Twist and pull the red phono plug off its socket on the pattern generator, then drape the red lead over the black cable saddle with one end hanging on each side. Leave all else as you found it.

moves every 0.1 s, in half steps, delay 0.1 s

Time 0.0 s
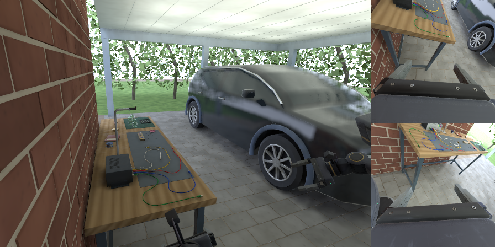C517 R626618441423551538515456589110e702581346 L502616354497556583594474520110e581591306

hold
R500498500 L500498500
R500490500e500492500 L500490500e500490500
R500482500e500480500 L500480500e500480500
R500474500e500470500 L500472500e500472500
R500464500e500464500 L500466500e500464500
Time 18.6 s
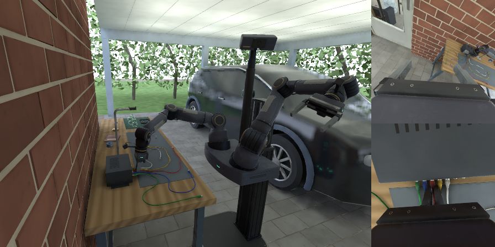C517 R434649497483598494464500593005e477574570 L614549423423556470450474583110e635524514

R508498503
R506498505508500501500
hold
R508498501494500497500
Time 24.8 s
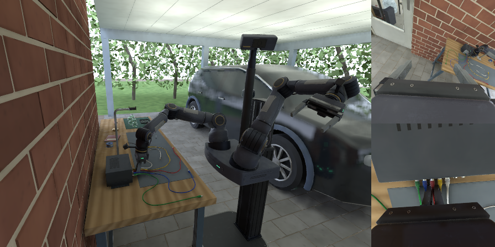C517 R434649497484598490464504593006e477573571 L614549423422556471450474583110e635524514

R506498503510500503500
R506498502488500495500
R506498503490500495500
R504498506514500503500
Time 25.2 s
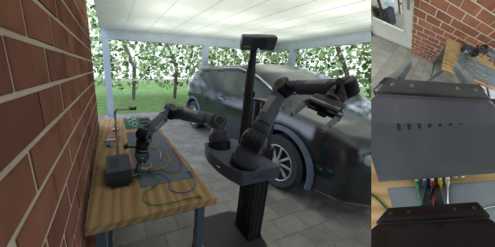C517 R435649497484598490464504593005e477573572 L614549423422556471450474583110e635524514

R506498503512500503500
R506498502488500495500
R506498503490500495500
R504498506512500503500
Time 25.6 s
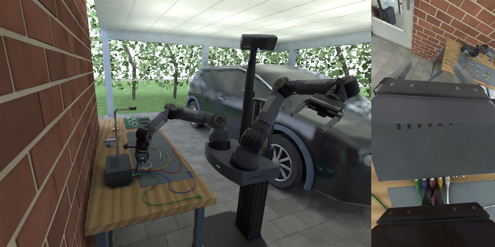C517 R435649497484598492464501593005e477573571 L614549423422556471450474583110e635524514

R506498503510500503500
R506498502488500495500
R506498503490500495500
R504498506512500505500
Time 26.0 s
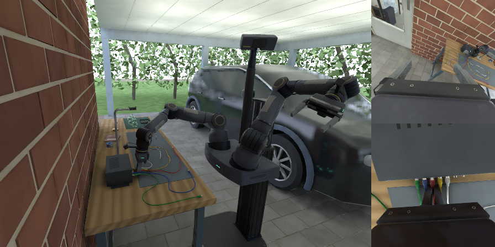C517 R435649497484598492464502593005e477573571 L614549423422556471450474583110e635524514

R506498503512500503500
R508498501490500495500
R506498502479500490500
hold
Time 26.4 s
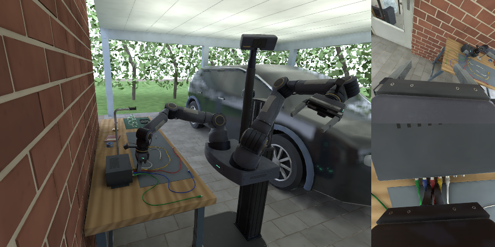C517 R435649497484598492464501593005e477572571 L614549423422556471450474583110e635524514

hold
hold
R504498502500500500510
R502500500500500500504
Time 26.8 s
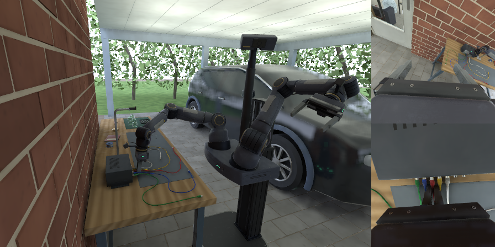C517 R435649497486598487464507593005e477573573 L614549423422556471450474583110e635524514

hold
R500498502
R498498502
R496498500
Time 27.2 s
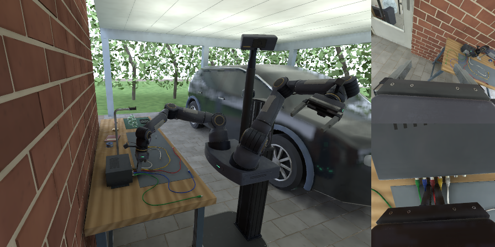C517 R435649497486598487464507593008e477573573 L615549423422556471450474583110e635524514

R496498498
R496498498
hold
hold
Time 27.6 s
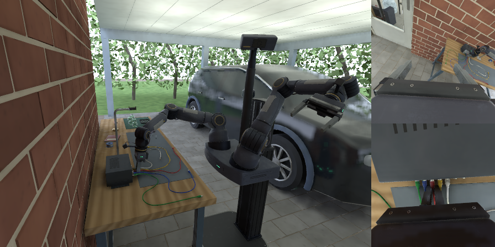C517 R434649497486598487464507593008e477574572 L614549423422556471450474583110e635524514

R500498500500500500492
hold
hold
hold
hold
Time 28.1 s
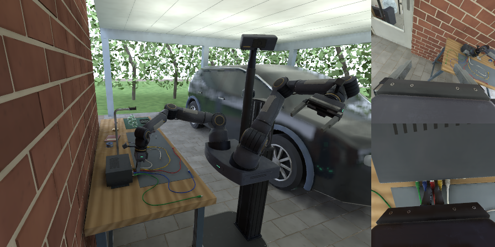C517 R434649497487598488464507593006e477574572 L615549423422556471450474583110e635524514

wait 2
R504500502
R506500503502500502500
R506498505515500507500
R506498505523500508500
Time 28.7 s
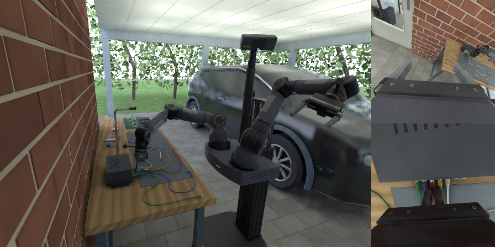C517 R434649497485598489464505593006e477574572 L614549423423556470450474583110e635524514

R506498503506500502500
R508498501485500493500
R506498503496500496500
R504498506514500505500
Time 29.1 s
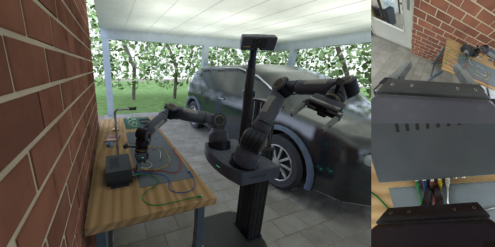C517 R434649497484598491464502593006e477573571 L614549423423556470450474583110e635524514

R506498502506500502500
R506498502485500493500
R504498504496500496500
R504498506514500505500
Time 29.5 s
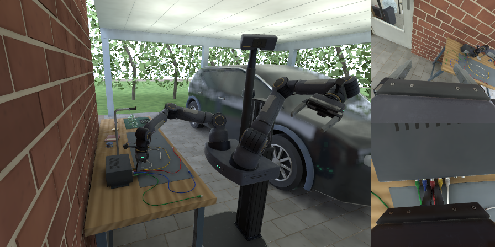C517 R435649497485598492464502593006e477573571 L614549423422556470450474583110e635524514

R506498502504500502500
R506498500486500495500
R504498504496500498500
R504498506516500505500
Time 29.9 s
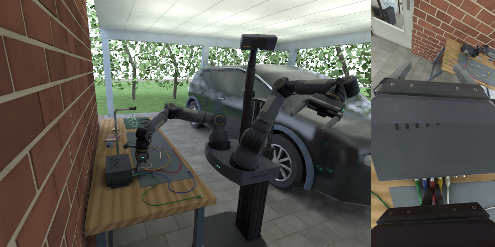C517 R435649498484598492464502593006e477572571 L614549423422556471450474583110e635524514

R504498502506500502500
R506498500485500493500
R502498504496500498500
R502498506515500507500
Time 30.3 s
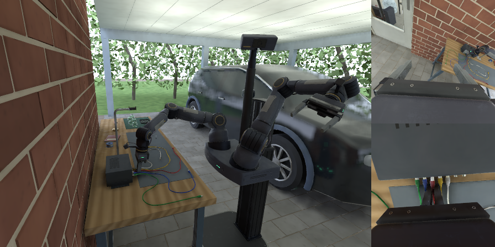C517 R435649498485598492464502593006e477572571 L614549423422556471450474583110e635524514

R502498502504500502500e500504496
R504498500485500493500
R500498502496500498500
R500498504515500507500
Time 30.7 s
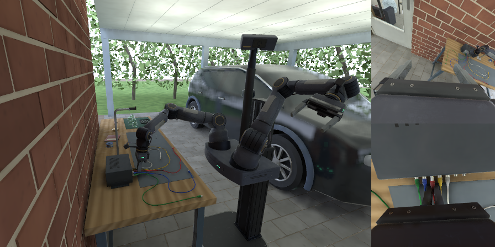C517 R435649498485599492464502593005e477573571 L614549423422556471450474583110e635524514

R502498500504500502500
R502498500486500495500
R500498502494500498500
R500498504515500507500
